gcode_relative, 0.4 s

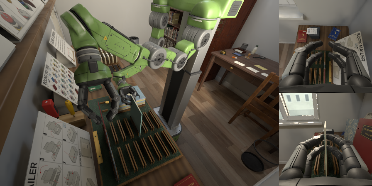R 468 242 183, 0 100 0, 100 0 0, 0, tips 19 -7 146, 18 7 146, -18 7 146, -18 -7 146. L 645 485 414, 1 67 -74, 100 -1 0, 14, tips 18 15 147, 18 -15 147, -18 -15 146, -18 15 147. Base. Camera 655 717 695, -33 -67 -66, -91 40 5

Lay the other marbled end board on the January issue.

T1 G91 G1 X0.2 Y-37.5 Z49.6
T2 G91 G1 X0.0 Y-0.2 Z-1.6
